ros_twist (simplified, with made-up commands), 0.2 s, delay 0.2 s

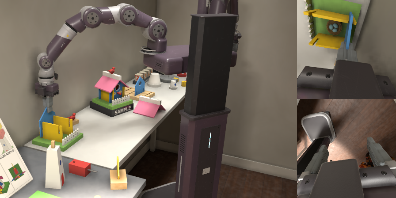R 191 -434 296, 1 -1 -100, 0 -100 1, 94. L 127 692 143, 0 0 -100, 79 62 0, 5. Base. Camera -1333 1049 734, 80 -49 -34, -51 -86 4

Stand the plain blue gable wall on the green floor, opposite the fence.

right_twist: {linear: {x: 0.000, y: 0.000, z: 0.000}, angular: {x: 0.00, y: 0.00, z: 0.00}}
right_gripper: {position: 0.094}
left_twist: {linear: {x: 0.000, y: 0.000, z: 0.000}, angular: {x: 0.00, y: 0.00, z: 0.02}}
left_gripper: {position: 0.000}
cmd_vel: {linear: {x: 0.000, y: 0.000}, angular: {z: 0.00}}
